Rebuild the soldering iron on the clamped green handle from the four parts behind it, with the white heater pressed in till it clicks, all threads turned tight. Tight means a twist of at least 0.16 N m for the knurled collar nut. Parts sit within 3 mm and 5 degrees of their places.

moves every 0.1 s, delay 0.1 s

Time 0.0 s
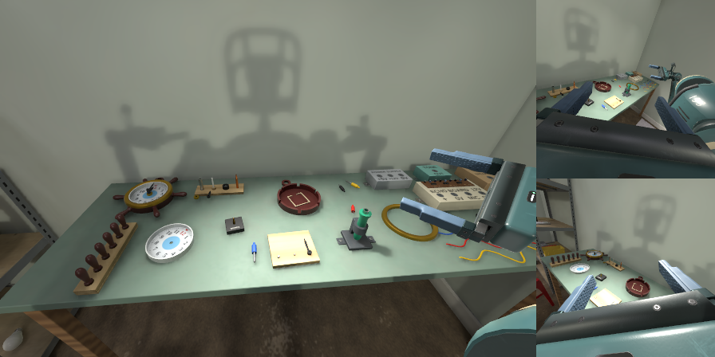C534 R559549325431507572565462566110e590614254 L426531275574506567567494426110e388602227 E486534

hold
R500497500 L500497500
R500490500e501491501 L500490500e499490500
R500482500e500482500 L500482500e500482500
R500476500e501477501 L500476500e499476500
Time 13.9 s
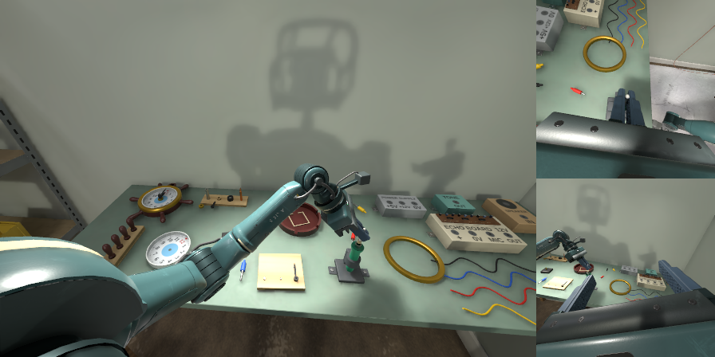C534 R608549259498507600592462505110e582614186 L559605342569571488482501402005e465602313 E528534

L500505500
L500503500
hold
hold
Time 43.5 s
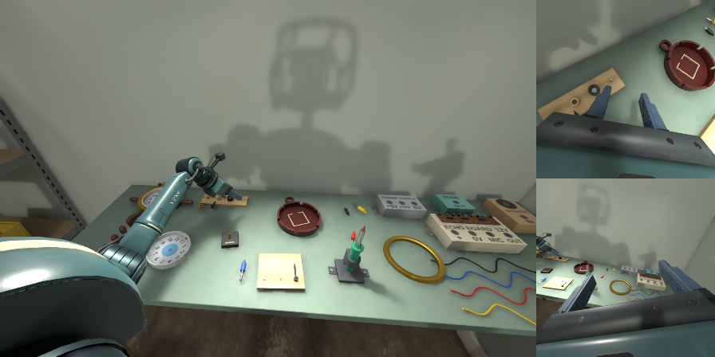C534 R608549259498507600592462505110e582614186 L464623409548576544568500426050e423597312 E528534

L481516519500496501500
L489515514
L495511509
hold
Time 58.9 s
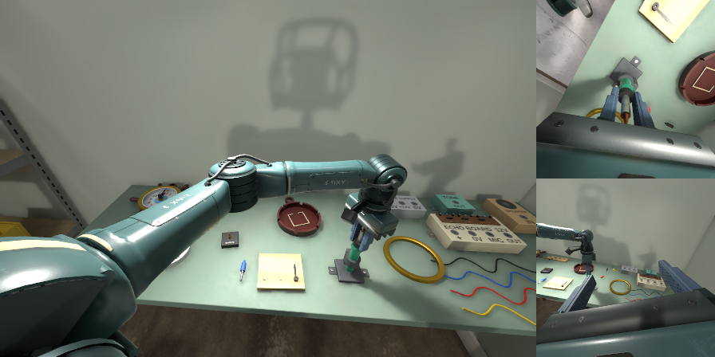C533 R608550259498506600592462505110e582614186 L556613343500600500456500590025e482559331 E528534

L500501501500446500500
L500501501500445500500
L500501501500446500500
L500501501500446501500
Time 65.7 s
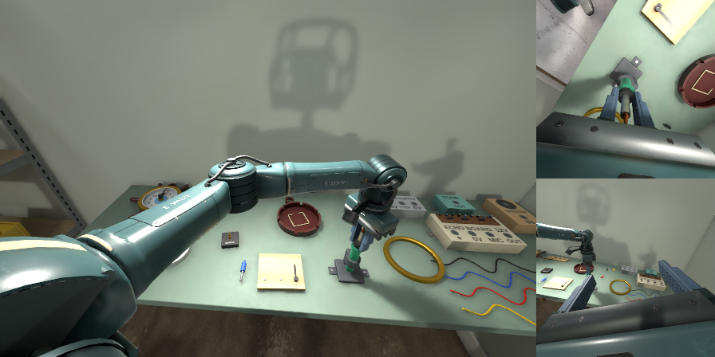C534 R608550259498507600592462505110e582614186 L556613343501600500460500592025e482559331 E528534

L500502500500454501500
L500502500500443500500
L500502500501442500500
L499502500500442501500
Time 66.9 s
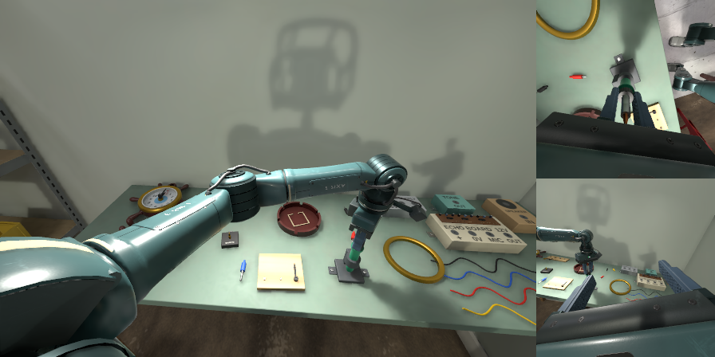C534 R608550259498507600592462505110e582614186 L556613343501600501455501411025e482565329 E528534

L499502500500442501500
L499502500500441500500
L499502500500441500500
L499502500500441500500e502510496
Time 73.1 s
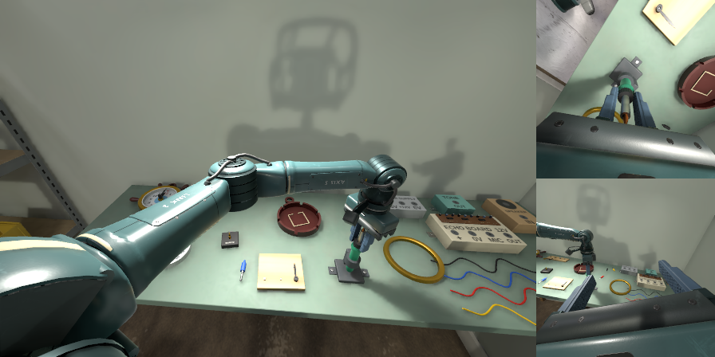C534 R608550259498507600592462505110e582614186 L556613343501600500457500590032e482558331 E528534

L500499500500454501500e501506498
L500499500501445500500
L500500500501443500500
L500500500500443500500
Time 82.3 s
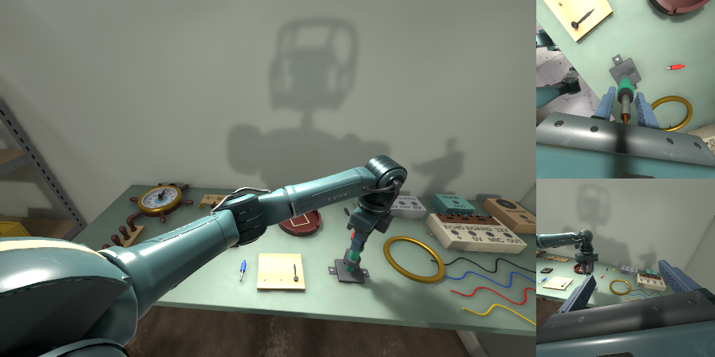C534 R608550259498507600592462505110e582614186 L556614343500600501571499570034e485574325 E528534

L500500500500526500500
L500500500500543500500
L500500500500552500500
L500500500500553500500
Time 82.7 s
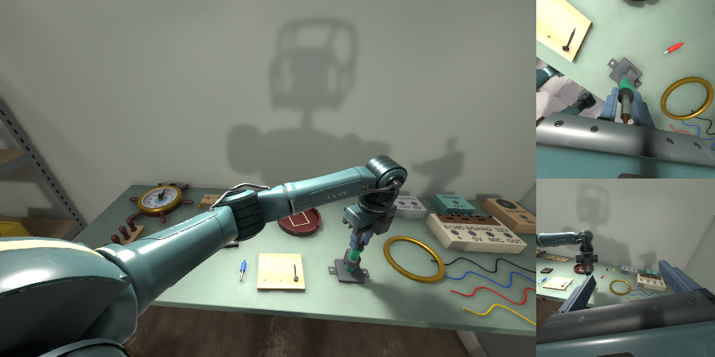C534 R608550259498507600592462505110e582614186 L556614343500600501595499532025e484573326 E528534

L500500500500553500500e499496502
L500500500500554500500
L500501500500554500500
L500501500500554500500
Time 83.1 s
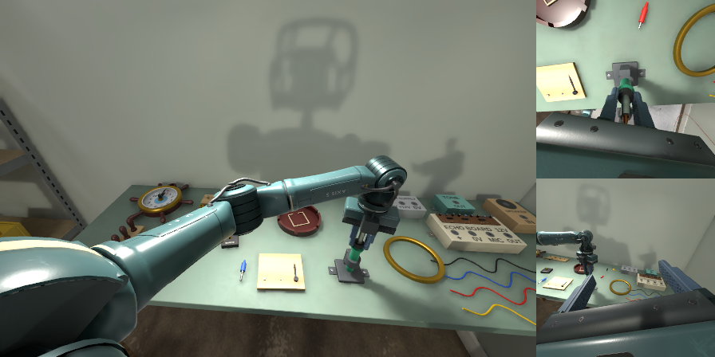C534 R608550259498507600592462505110e582614186 L556614343500600501590500456025e483570327 E528534

L500501500500553500500
L500501500500553500500
L500501500500553500500
L500501500500553500500
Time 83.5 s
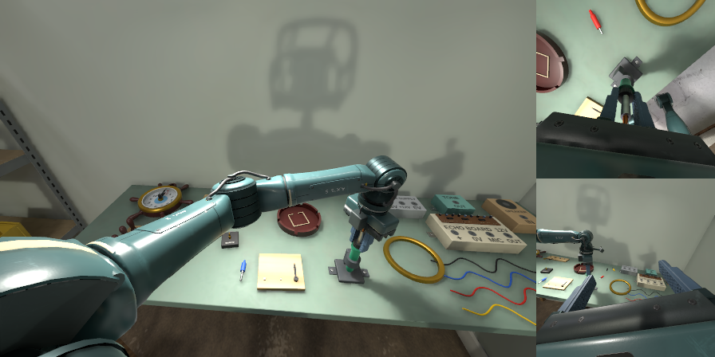C534 R608550259498507600592462505110e582614186 L556614343501600501525500403025e483566329 E528534

L500501500500554501500
L500501500500554501500
L500501500500553500500
L500501500500553500500e499498501
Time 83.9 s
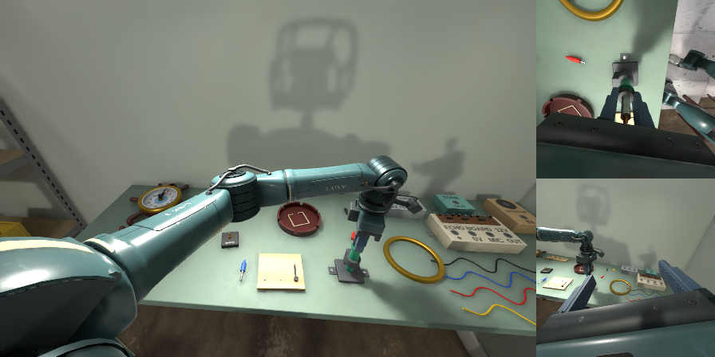C534 R608550259498507600592462505110e582614186 L556614343500600501458501409025e482564329 E528534

L500501500500554500500
L500501500500554500500
L500501500500554500500
L500501500500553500500
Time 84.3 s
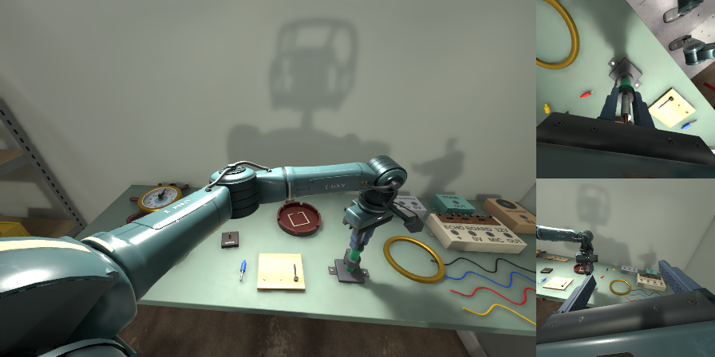C534 R608550259498507600592462505110e582614186 L556614343501600501407501464025e482562330 E528534

L500501500500553501500
L500501500500553501500
L499501500499553500500
L499501500499554501500
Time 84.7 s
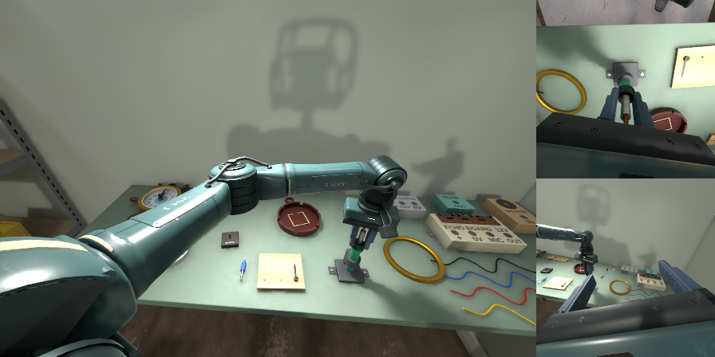C534 R608550259498507600592462505110e582614186 L556614343501600501412500548025e482560331 E528534

L499501500500554501500
L499501500500550500500
L499501500500532500500
hold
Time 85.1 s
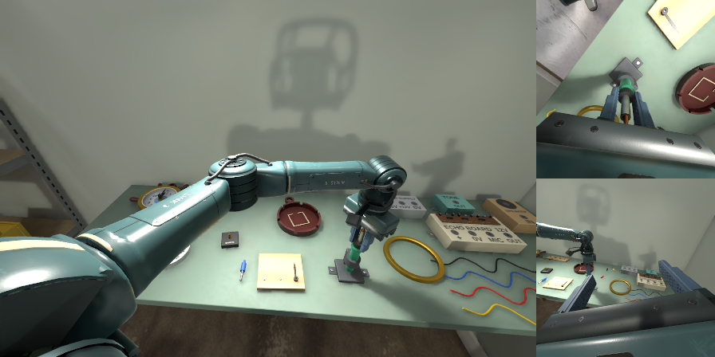C534 R608550259498507600592462505110e582614186 L556614343501600500458500591025e482558331 E528534

hold
hold
L499501500500496500510
L499501500500490500500e500506499
L499501500500473500500
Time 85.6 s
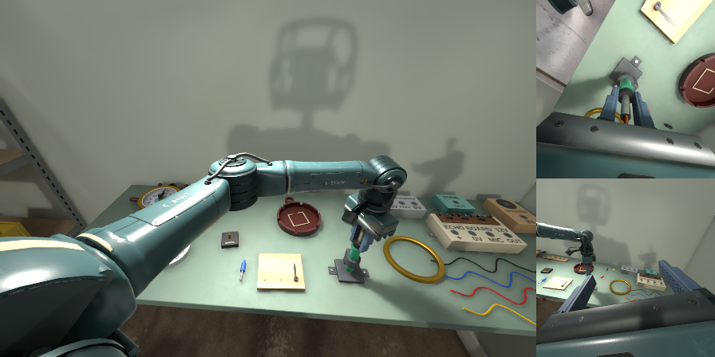C534 R608550259498507600593462505110e582614186 L556614343501600501461500592025e482558331 E528534

L501500500500456500500
L501500500500447500500
L500500500500446500500
L500499500500445500500
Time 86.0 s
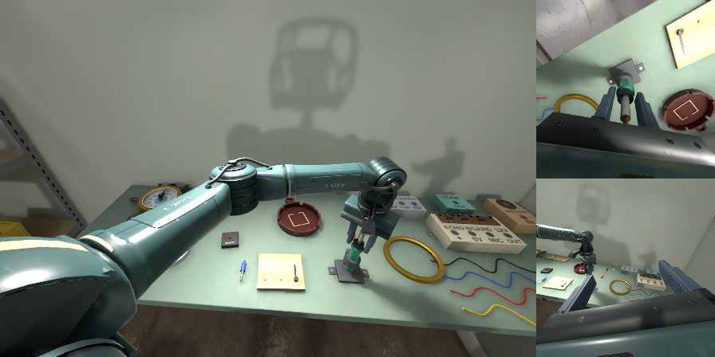C534 R608550259498507600592462505110e582614186 L556614343500600501419500558035e482561330 E528534

L500499500500445500500
L500500500500446500500
L500501500500446500500
L500500500500446500500
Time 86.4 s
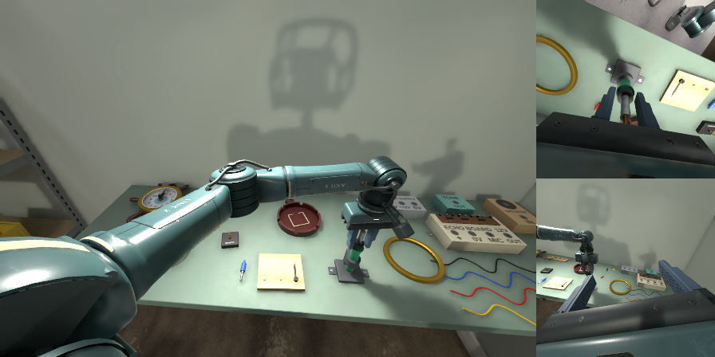C534 R608550259498507600592462505110e582614186 L556614343500600500404500473035e482562330 E528534

L500500500501446500500
L500500500501446500500e501508498
L500500500500446500500
L500500500500445500500
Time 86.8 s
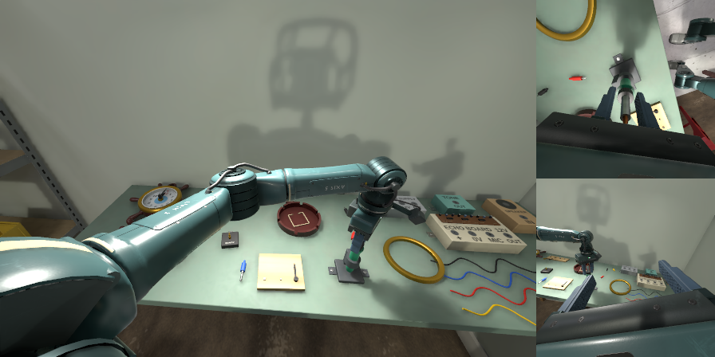C534 R608550259498507600592462505110e582614186 L556614343500600501442501418035e482564330 E528534

L500500500500445500500
L500500499500446500500
L500500500500446500500
L501500500501446500500
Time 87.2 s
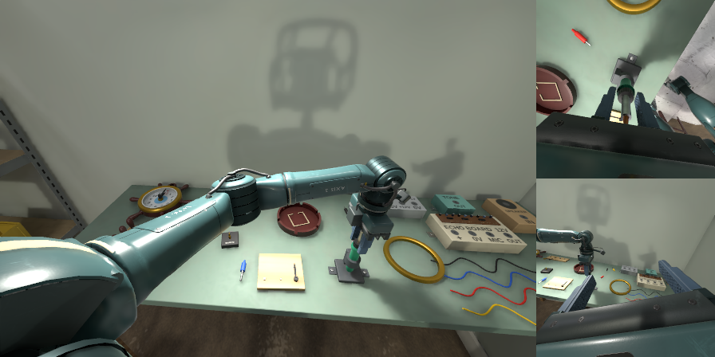C534 R608550259498507600592462505110e582614186 L556614343500600500518500402035e482566329 E528534

L501500500501446500500
L500500500500446500500e502509496
L500500500500446500500
L500500500500446500500
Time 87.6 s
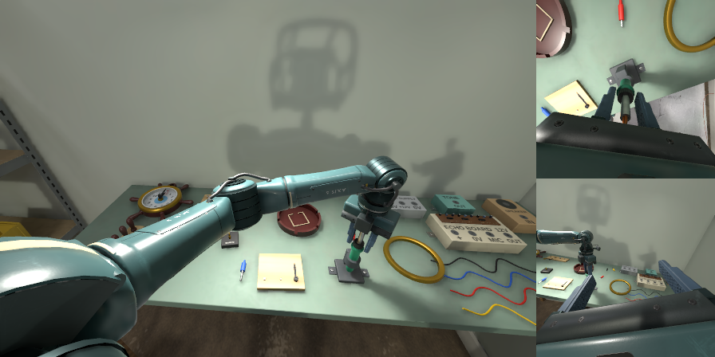C534 R608550259498506600592462505110e582614186 L556614343500600500587500451035e483570327 E528534

L500500500500445500500
L500500500500446500500
L500500500500446500500
L500500500500445500500
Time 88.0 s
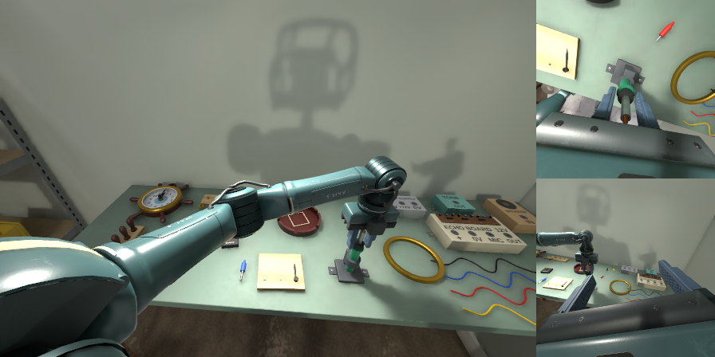C534 R608550259498507600592462505110e582614186 L556614343500600500596500528035e484572326 E528534

L500500500500449500500e503510494
L500500500500468500500
L500501500500488500500
L500500500
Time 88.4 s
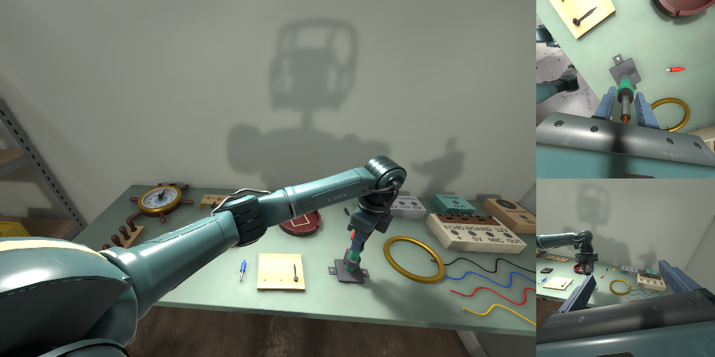C534 R608550259498507600593462505110e582614186 L556614343501600500566499575035e485575324 E528534

hold
L500500500500501501465
L500500500500503501500
L500500500500509500500
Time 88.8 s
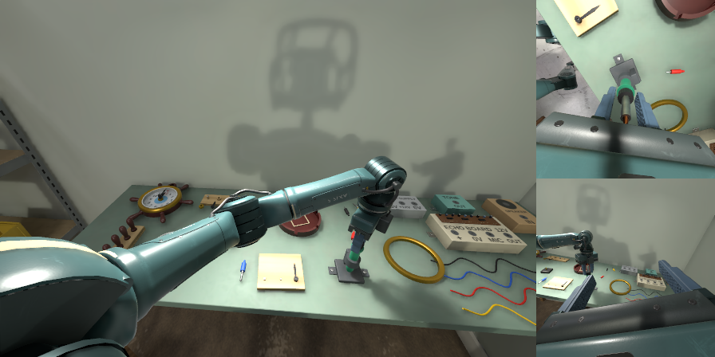C534 R608550259498507600592462505110e582614186 L556614343500600500565500576033e485575324 E528534

L500500500500527499500
L500500500500545500500
L500500500500554500500
L500500500500555500500
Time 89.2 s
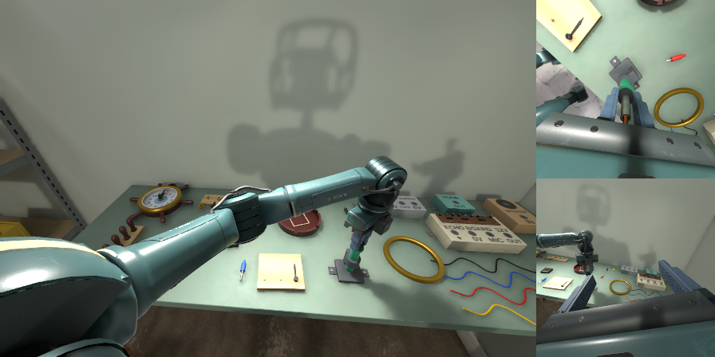C534 R608550259498507600592462505110e582614186 L556614343500600500588500548025e484573325 E528534

L500500500500555500500
L500500500500556500500
L500500500500556500500
L500500500499556500500
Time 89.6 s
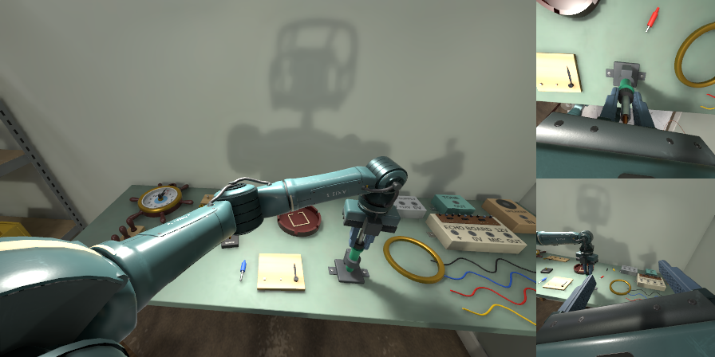C534 R608550259498507600592462505110e582614186 L556614343500600501592500461025e483569328 E528534

L500500500499555500500e499498501
L500500500499555500500
L500500500499555500500
L500500500499556500500
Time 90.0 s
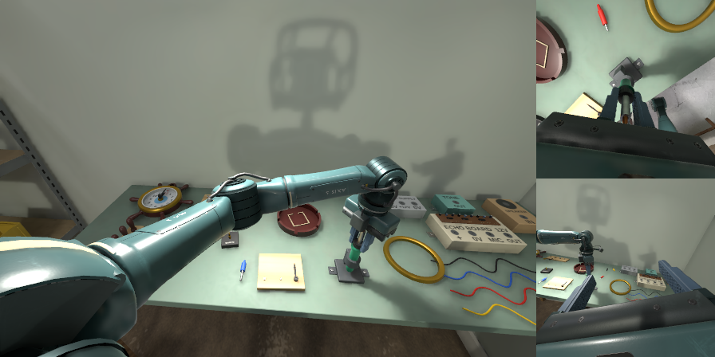C534 R608550259498507600593462505110e582614186 L556614343500600501545501411025e483567328 E528534

L500500500499556500500
L500500500499555500500
L500501500499555500500
L500501500500555500500
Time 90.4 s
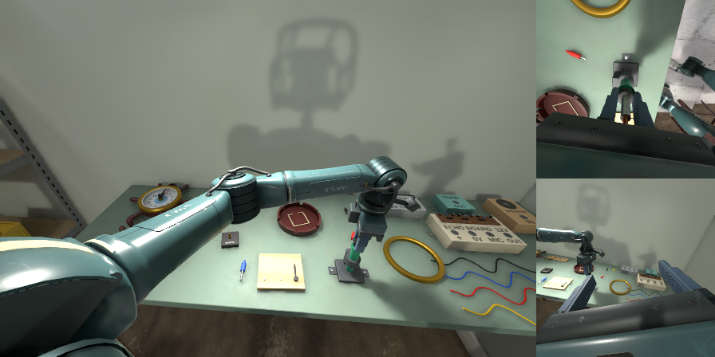C534 R608550259498507600592462505110e582614186 L556614343500600501467501406025e482564329 E528534

L500501500500555500500
L500501500499556501500
L500501500500555501500
L500501500500556500500
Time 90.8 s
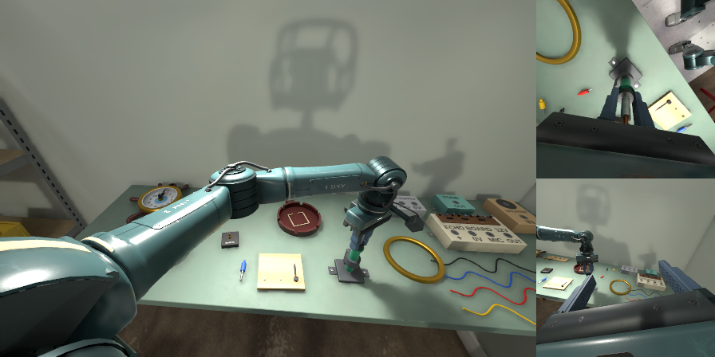C534 R608550259498507600592462505110e582614186 L556614343500600501409501458025e482562330 E528534

L499501500500556500500
L499501500500554501500
L500500500500535501500
hold
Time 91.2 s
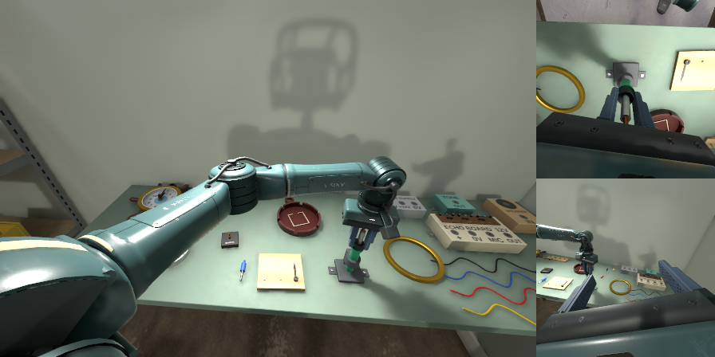C534 R608550259498507600593462505110e582614186 L556614343500600501406500534026e482560331 E528534

L500500500500504500500
hold
hold
L499500500500523500500e500502500
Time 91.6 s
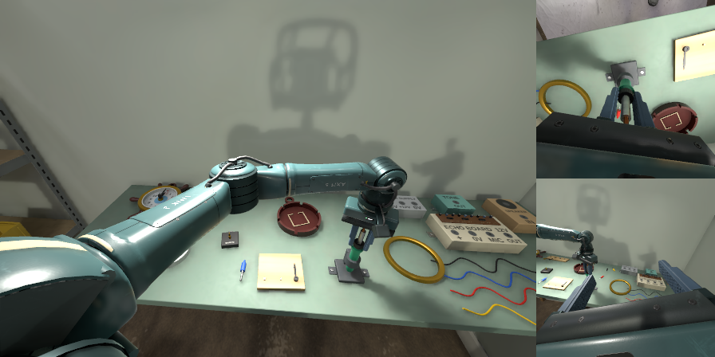C534 R608550259498507600592462505110e582614186 L556614343500600501410500544025e482560331 E528534

L499500500500541500500
L499500500500533500500
hold
hold
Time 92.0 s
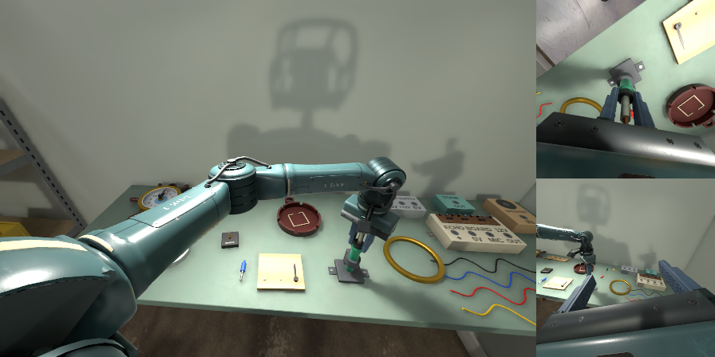C534 R608550259498507600592462505110e582614186 L556614343501600501433500574025e482560331 E528534

hold
L500500500500502501525
hold
hold
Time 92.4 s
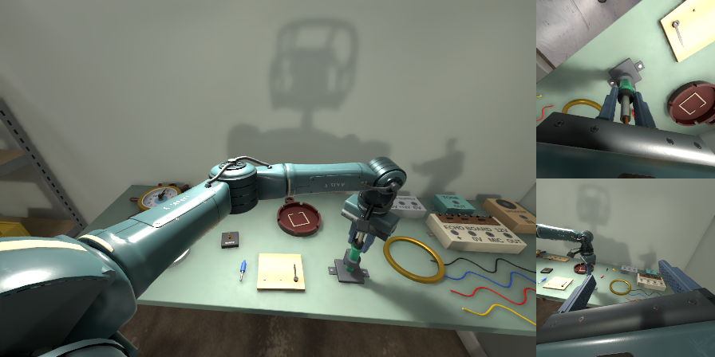C534 R608550259498507600592462505110e582614186 L556614343500600501434499575032e482560331 E528534

hold
hold
hold
L500499500
L500496500
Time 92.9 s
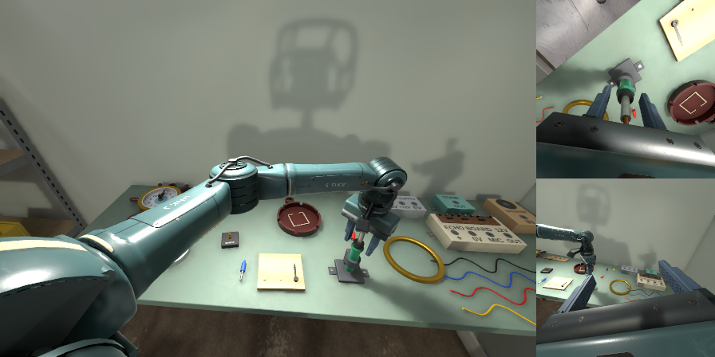C534 R608550259498507600592462505110e582614186 L556614343500600501435499576050e482560330 E528534

L500489500
L500479500
L500467500
L500455501
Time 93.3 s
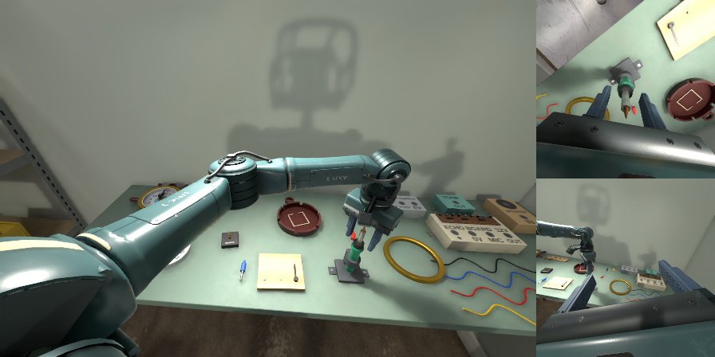C534 R608550259498507600592462505110e582614186 L556608343500600501435499576050e482557331 E528534

L498450499
L495450497
L487458491
L476470482e477483509
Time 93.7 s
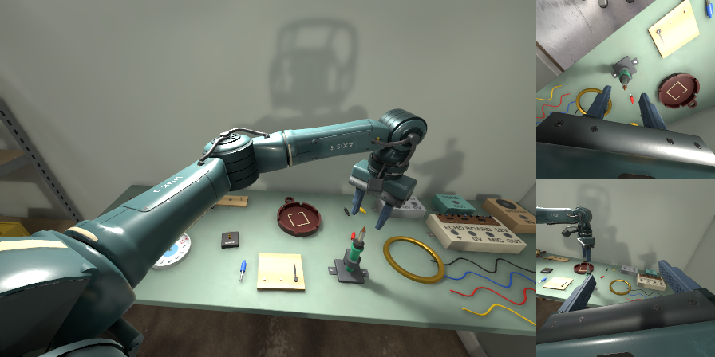C534 R608550259498507600592462505110e582614186 L554586341500600501435499576050e480545333 E528534

Re501500500 L472482479e471484510
L477492483e477484507
L486497490e484489504
L494500496e495495501
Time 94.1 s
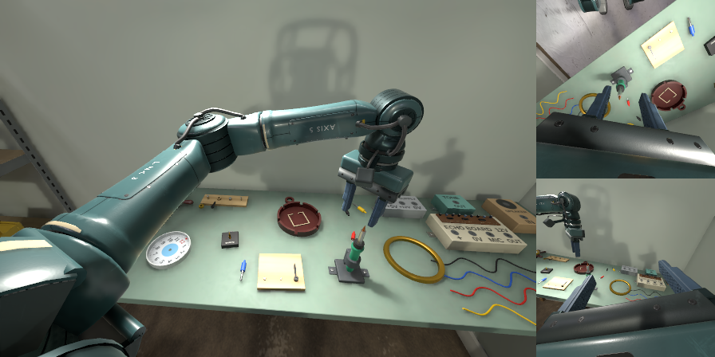C534 R608549259498506600592462505110e582614186 L545580334500600501435499576050e472540335 E528534

hold
hold
hold
hold
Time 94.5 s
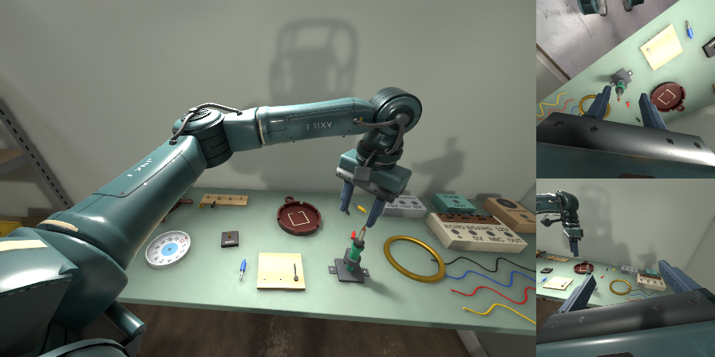C534 R608549259498507600593462505110e583614186 L544580333500600501435499576050e470538336 E528534

hold
hold
hold
hold
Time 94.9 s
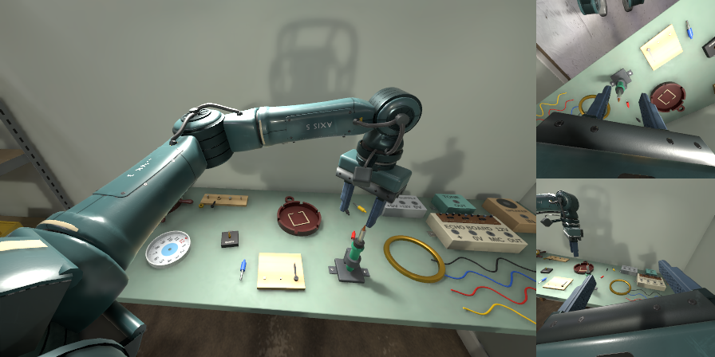C534 R608549259498507600592462505110e583614186 L544580334500600501435499576050e471538336 E528534

hold
hold
hold
hold
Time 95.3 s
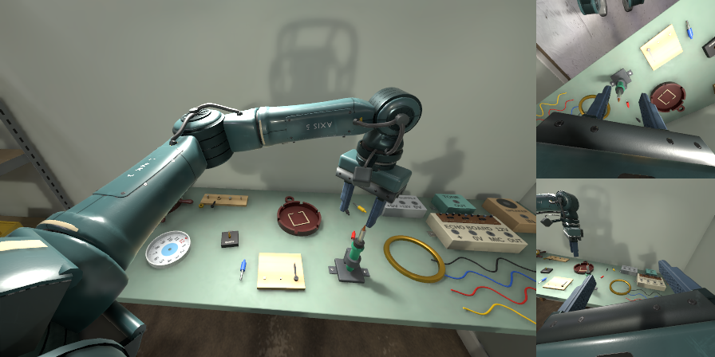C534 R608549259498507600592462505110e583614186 L544580334500600501435499576050e471538336 E528534

done
